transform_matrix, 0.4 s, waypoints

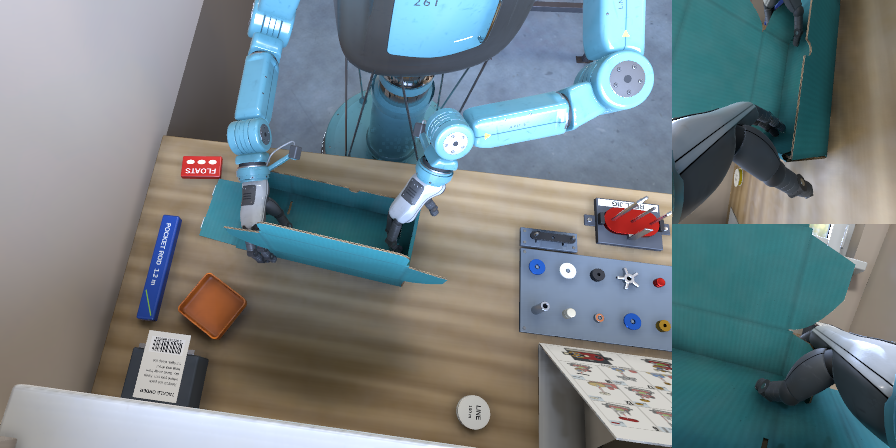R 481 -361 17, 55 33 -76, 80 -47 38, 44, tips 32 21 123, 20 80 125, 4 79 125. L 486 -87 51, 24 26 -94, -55 83 9, 88, tips 15 5 125, 21 -98 126, 4 -98 125. Base. Camera 785 -275 969, -33 4 -94, 11 99 0
right matrix: 0.232 0.801 0.553 0.481 0.821 -0.466 0.331 -0.361 0.522 0.377 -0.765 0.017; gripper: 0.044; thumb: 0.032 0.021 0.123; index: 0.020 0.080 0.125; middle: 0.004 0.079 0.125
left matrix: -0.802 -0.547 0.240 0.486 -0.491 0.833 0.255 -0.087 -0.340 0.087 -0.937 0.051; gripper: 0.088; thumb: 0.015 0.005 0.125; index: 0.021 -0.098 0.126; middle: 0.004 -0.098 0.125
base: 0.000 0.000 0.000

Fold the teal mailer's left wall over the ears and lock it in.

right matrix: 0.222 0.791 0.570 0.480 0.842 -0.450 0.297 -0.361 0.492 0.414 -0.766 0.005; gripper: 0.051; thumb: 0.016 0.013 0.124; index: 0.020 0.078 0.125
left matrix: -0.861 -0.337 0.381 0.504 -0.297 0.941 0.161 -0.091 -0.413 0.026 -0.910 0.043; gripper: 0.067; thumb: 0.015 -0.009 0.125; index: 0.021 -0.084 0.126; middle: 0.003 -0.097 0.125
